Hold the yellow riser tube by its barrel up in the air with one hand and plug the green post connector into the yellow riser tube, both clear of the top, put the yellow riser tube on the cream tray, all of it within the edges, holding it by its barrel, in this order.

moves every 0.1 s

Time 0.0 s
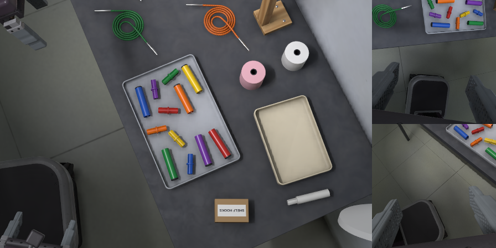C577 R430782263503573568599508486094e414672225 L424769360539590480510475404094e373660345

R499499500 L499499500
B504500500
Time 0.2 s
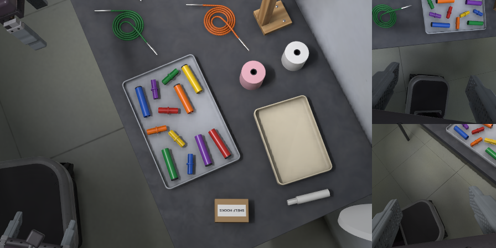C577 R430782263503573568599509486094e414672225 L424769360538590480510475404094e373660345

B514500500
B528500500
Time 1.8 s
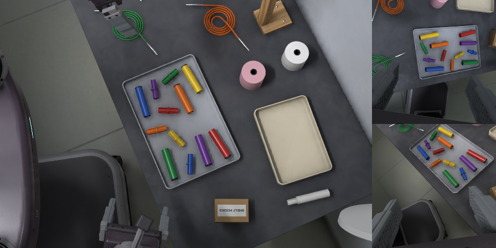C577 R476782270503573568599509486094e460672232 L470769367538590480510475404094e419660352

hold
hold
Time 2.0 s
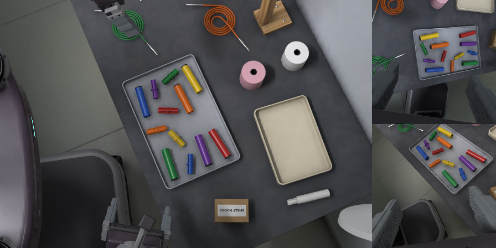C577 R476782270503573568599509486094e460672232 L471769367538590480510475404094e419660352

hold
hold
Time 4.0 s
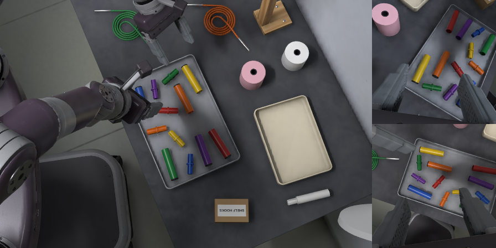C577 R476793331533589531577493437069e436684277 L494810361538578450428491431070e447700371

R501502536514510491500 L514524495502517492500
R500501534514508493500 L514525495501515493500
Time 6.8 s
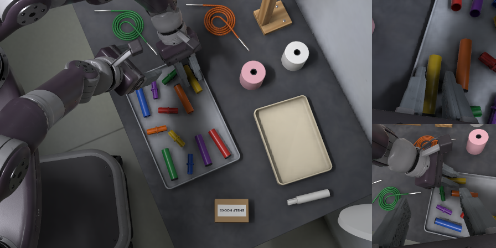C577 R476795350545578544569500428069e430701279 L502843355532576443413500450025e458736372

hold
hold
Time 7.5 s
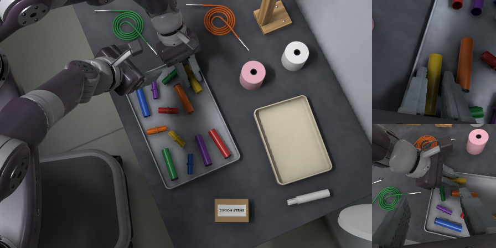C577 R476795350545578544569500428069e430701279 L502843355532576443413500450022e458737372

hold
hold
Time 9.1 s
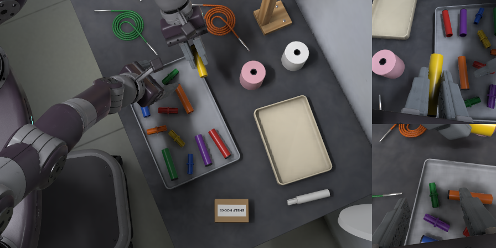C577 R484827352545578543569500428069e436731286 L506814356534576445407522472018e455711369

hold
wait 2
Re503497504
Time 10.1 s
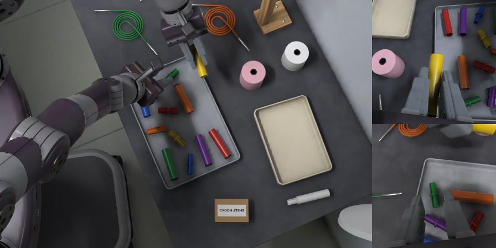C577 R484828353546578543569500428029e438730289 L506814356534577446406522472018e454711369

R500518502
R502522503e504520508
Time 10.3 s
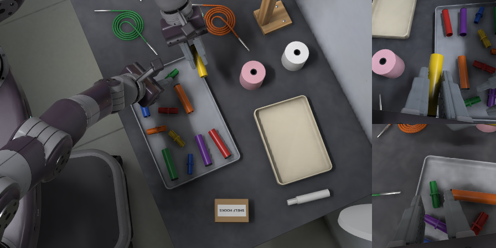C577 R484832354545578544570500428029e438733289 L506814356534577446407522472018e454711368

R503524504
R502521503
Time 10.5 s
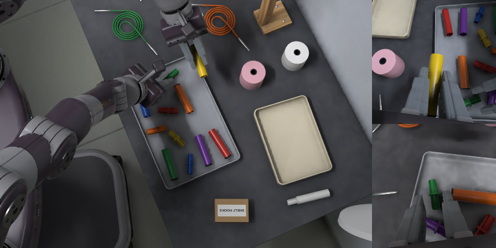C577 R485838355545578543570500428024e439738291 L506814356534577446407522472018e454712368

R501515501
R500511500
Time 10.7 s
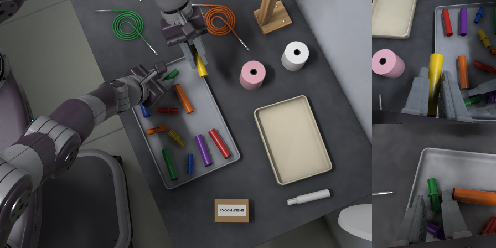C577 R486841355545578543570500428024e440742292 L506814356534577446406522472018e454711368

R500507499
R500503499
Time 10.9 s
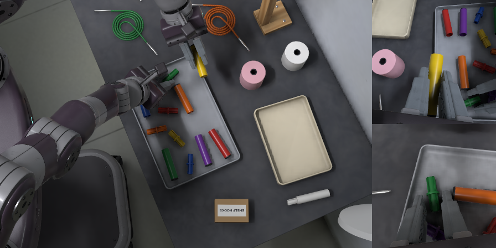C577 R486843355545578544570500428024e440744292 L506814356534577446406522472018e454711368

hold
hold
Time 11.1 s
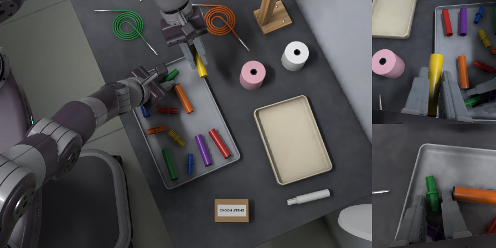C577 R486844355545578544570500428024e440744292 L506814356534577445406522472018e454711368

R499499499500500500496
hold
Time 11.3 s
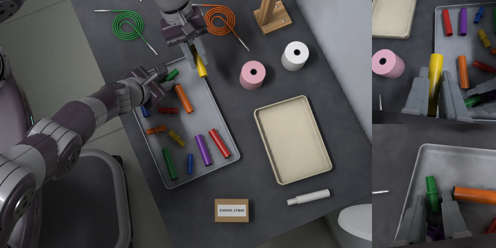C577 R486844355545578544570500428024e440744292 L506814356534577445406522472018e454711368

hold
hold
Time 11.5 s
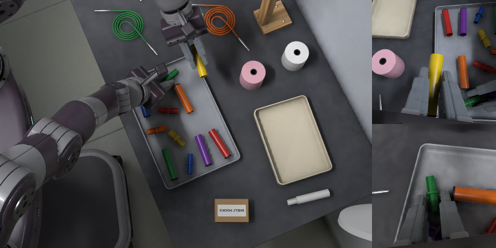C577 R486844355545578544570500428020e440744292 L506814356534577445406522472018e454711368

R499499499500500500480
hold
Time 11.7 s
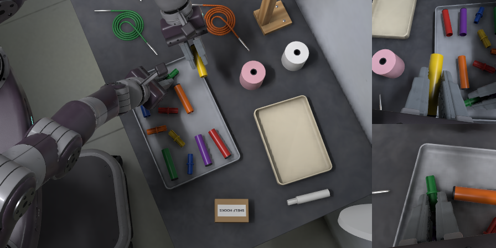C577 R486844355545578544570500428012e440744292 L506814356534577445406522472018e454711368

hold
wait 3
R499493498
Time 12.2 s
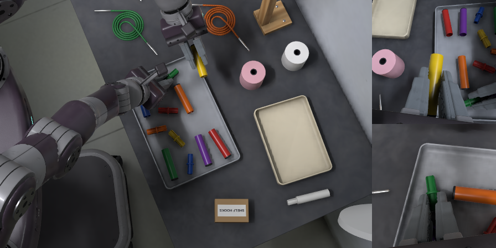C577 R486844355545578543570500428012e440744292 L506814356534577445406522472018e454711368

R500486496
R504477492
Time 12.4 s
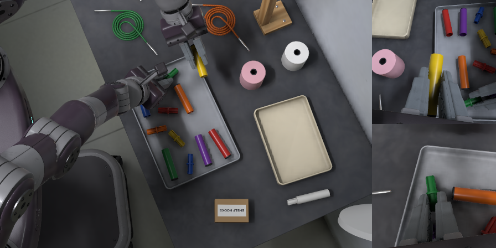C577 R486841355545578544570500428012e440742291 L506814356534576445406522472018e454711368

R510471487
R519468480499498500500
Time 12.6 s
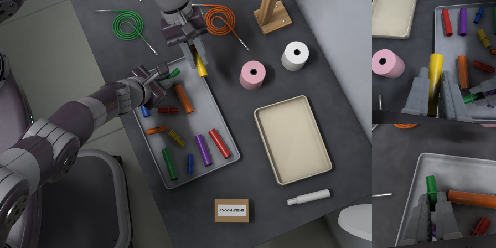C577 R488835353545578544570500428012e440736289 L506814356534576445406522472018e454711368

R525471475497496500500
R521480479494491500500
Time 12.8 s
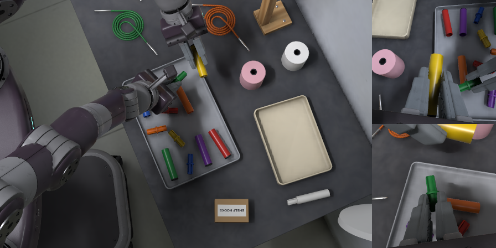C577 R493829348543579544572499431012e443731285 L506814356534576445406522472018e454712368

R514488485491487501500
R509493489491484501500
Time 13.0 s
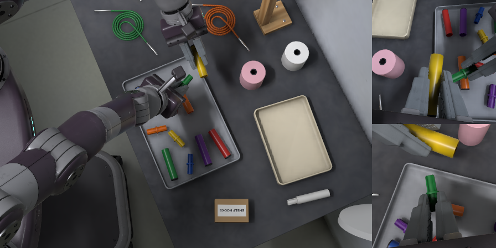C577 R496827345539581543578496438012e446727284 L506814356534577446406522472018e454712368

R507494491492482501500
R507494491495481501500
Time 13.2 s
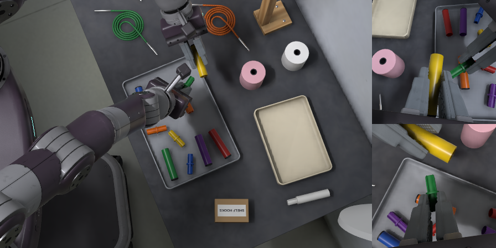C577 R497826344534584543584493446012e449725283 L506814356534577445407522472018e454711368

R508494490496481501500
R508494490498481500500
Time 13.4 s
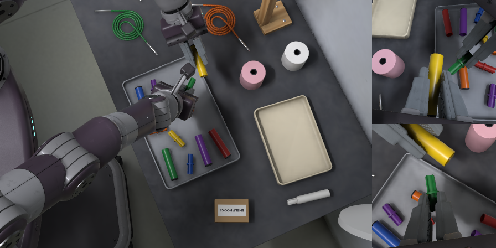C577 R499825342528585544590492458012e451725280 L506814356534576445406522472018e454711368

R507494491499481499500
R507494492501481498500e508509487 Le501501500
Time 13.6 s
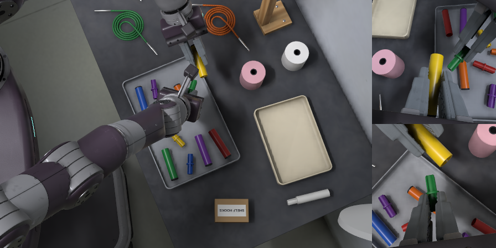C577 R501824340520586547596492475012e452727277 L506814356534577445406522472018e454711368

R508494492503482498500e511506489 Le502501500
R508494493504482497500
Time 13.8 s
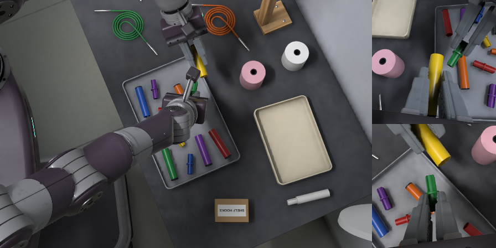C577 R502823339515585551599491487012e454728275 L506814356534577445407522472018e454711368

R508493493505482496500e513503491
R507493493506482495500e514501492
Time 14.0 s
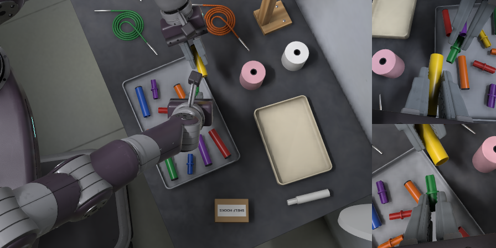C577 R504822338511583554599489497012e456729273 L506814356534577445406522472018e454711369

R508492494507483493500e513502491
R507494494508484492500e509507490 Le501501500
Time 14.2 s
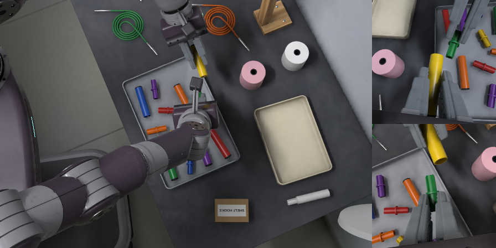C577 R506820337506580560598483512012e459729271 L506814356534577445406522472018e454711369

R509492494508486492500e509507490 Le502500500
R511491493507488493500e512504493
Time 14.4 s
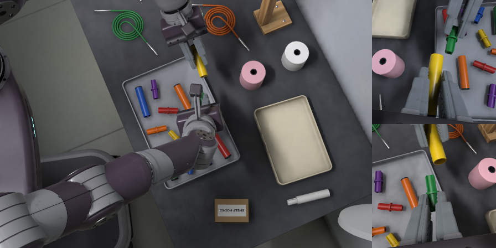C577 R508819336504575565595477521012e461731269 L506814356534577446407522472018e455711369

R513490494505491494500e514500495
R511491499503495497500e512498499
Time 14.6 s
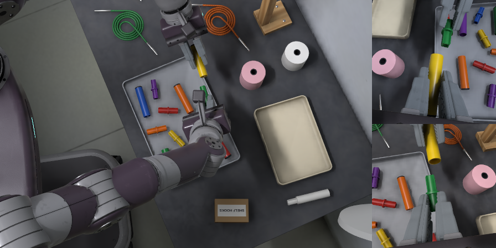C577 R511817335502573569592472526012e463730268 L506814356534577445407522472018e455711369

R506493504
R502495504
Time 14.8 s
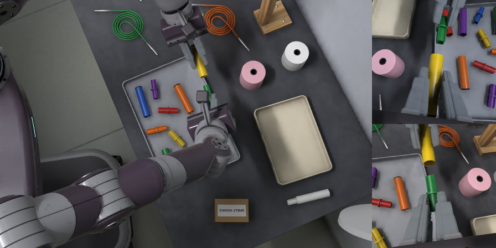C577 R513816335502572569592471528012e465730268 L506814356534577445406522472018e455711369

hold
hold
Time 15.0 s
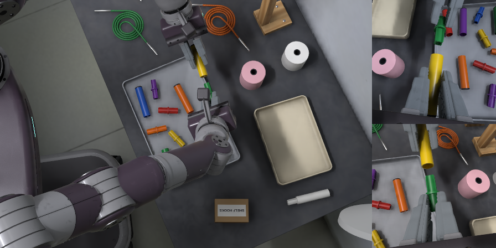C577 R513815336502572569592471528012e465730269 L506814356534576445406522472018e455711369

hold
R498499501499501499500
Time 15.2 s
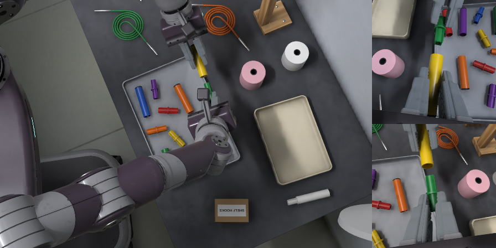C577 R513815336502572569592471527012e465730269 L506814356534577445406522472018e455711369

R497499503496501498500
R496499505495501498500
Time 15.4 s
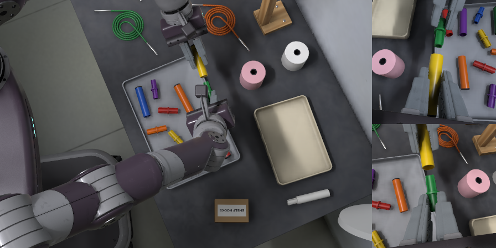C577 R512815337504574567591470528012e464729270 L506814356534577445406522472018e455711369

R497498505495502498500
R497499505495502499500
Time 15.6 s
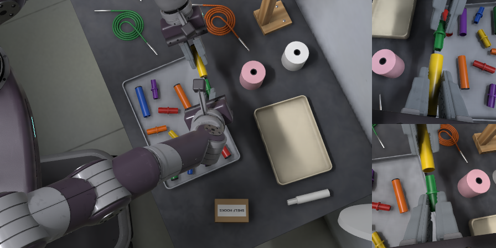C577 R512815338506577564591470527012e463727271 L506814356534576445406522472018e455711369

R497498504495502499500
R497498503497501499500
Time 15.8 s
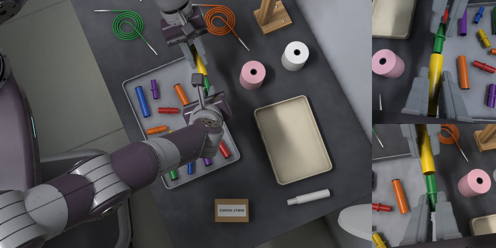C577 R511815339507579561592471527012e463726273 L506814356534577445406522472018e455711369

R497499503
R498499503
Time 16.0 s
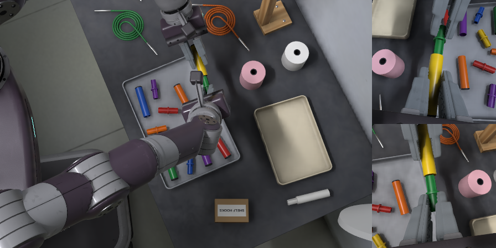C577 R511815340507579561592471527012e463725274 L506814356534577445406522472018e455711369

R498499503
R498498502
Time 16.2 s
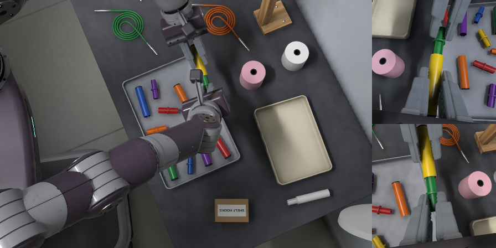C577 R511815341507579561592471527012e463726274 L506814356534577446406522472018e455711369

R498499502
hold
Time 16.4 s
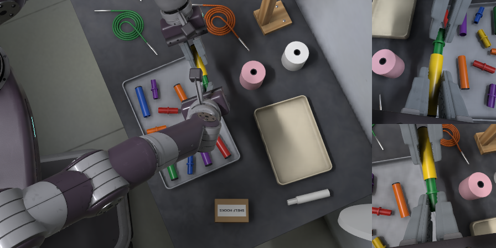C577 R511815341507579561592471527012e463726275 L506814356534577445406522472018e455711369

hold
hold
R498499503
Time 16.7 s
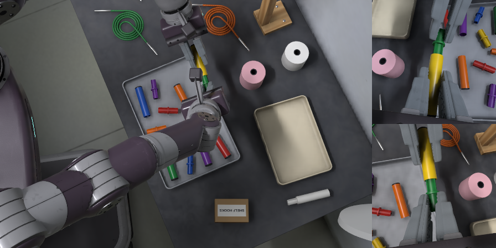C577 R511815342507579561592471527012e463726275 L506814356534577446406522472018e455711369

R497499506
R496498508
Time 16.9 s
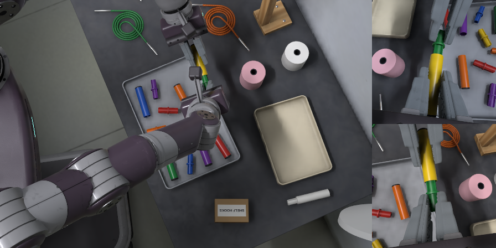C577 R510815343507579561592471527012e463726275 L506814357534577446407522472018e455711369

R495499510
R495498511
